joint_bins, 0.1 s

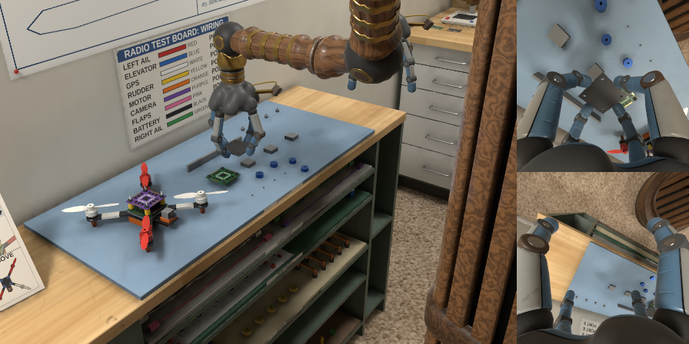R joints 71 46 -89 105 47 -101 -60, 602 -354 1061, 0 0 -100, 0 100 0, 195, tips 0 -110 179, 109 0 179, 0 109 179, -109 0 179. L joints -58 41 77 76 -39 -88 6, 683 77 943, -1 0 -100, -95 -33 1, 64, tips 0 41 179, 42 0 179, 0 -43 178, -42 0 179. Torso joints 631. Base. Camera -449 736 1598, 73 -47 -49, -55 -83 -3

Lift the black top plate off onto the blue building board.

128 128 128 128 128 128 128 255 128 128 128 128 128 128 128 128 128 128 128 128 130 132 125 116 125 133 136 64 128 128 128 128 128 128 128 128 128 128 128 128 128 128 128 128
